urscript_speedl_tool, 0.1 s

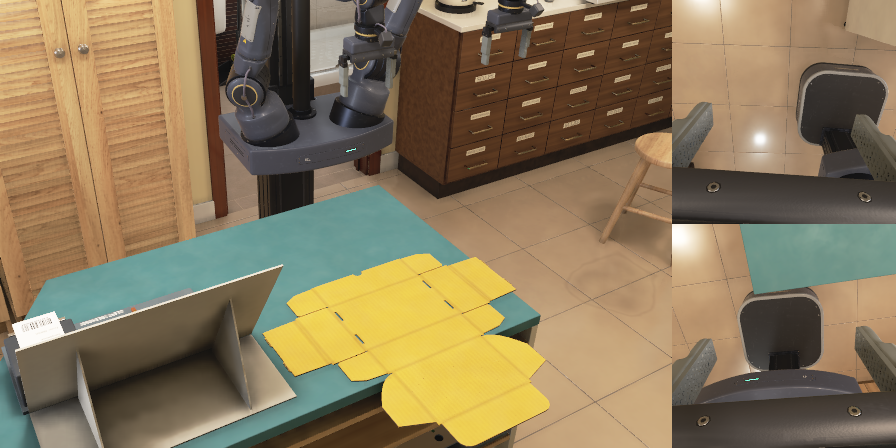R 84 707 1691, 0 100 0, -89 0 -46, 110. L 445 705 1901, 0 100 0, -89 0 -46, 110. Base. Camera 1884, 1 54 84, 100 -2 0

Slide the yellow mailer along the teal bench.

speedl(in_tool([0.000, 0.000, 0.000, 0.00, 0.00, 0.00]), a=5) # right
rq_move(0) # right
speedl(in_tool([0.000, 0.000, 0.000, 0.00, 0.00, 0.00]), a=5) # left
rq_move(0) # left
set_base([0.003, -0.070, 0.16])
